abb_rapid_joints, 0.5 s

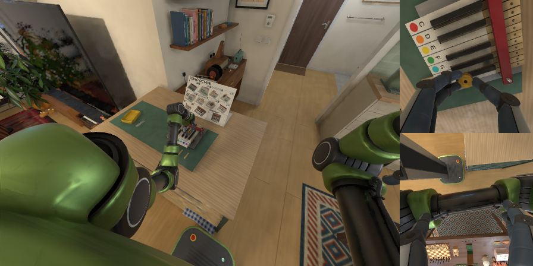R joints -3 76 130 -2 114 1, 270 -206 1447, 0 0 -100, 100 0 0, 126, tips 0 -75 146, 12 74 147, -12 74 147. L joints 26 23 99 29 -92 140, 596 407 995, 1 0 -100, 92 -40 1, 16, tips 0 18 145, 12 -16 146, -12 -15 147. Torso joints 659. Base. Head 30 48. Camera 103 40 1663, 58 33 -75, 50 -87 0
T_ROB_R: MoveAbsJ [-3.0,76.0,130.1,-2.1,114.0,1.5], vmax, fine, tool0;
T_ROB_R: g_MoveTo 126.1;
T_ROB_R: Set_thumb [0.0,-74.8,145.6];
T_ROB_R: Set_index [11.5,73.6,146.7];
T_ROB_R: Set_middle [-11.5,73.6,146.7];
T_ROB_L: MoveAbsJ [25.5,23.2,98.6,29.1,-91.9,139.8], vmax, fine, tool0;
T_ROB_L: g_MoveTo 16.1;
T_ROB_L: Set_thumb [0.0,17.7,144.5];
T_ROB_L: Set_index [11.5,-15.7,146.1];
T_ROB_L: Set_middle [-11.5,-15.2,146.6];
Set_torso [659.0];
Set_base [0.0,0.0,0.0];
Set_head [29.9,48.0];

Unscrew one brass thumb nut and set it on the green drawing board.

T_ROB_R: MoveAbsJ [-3.0,75.9,130.1,-2.1,114.1,1.5], vmax, fine, tool0;
T_ROB_L: MoveAbsJ [40.8,14.2,110.5,38.0,-104.1,127.8], vmax, fine, tool0;
T_ROB_L: g_MoveTo 1.2;
T_ROB_L: Set_thumb [0.0,6.6,140.5];
T_ROB_L: Set_index [11.5,-7.1,142.9];
T_ROB_L: Set_middle [-11.5,-5.4,143.3];
Set_base [-0.1,0.0,0.0];
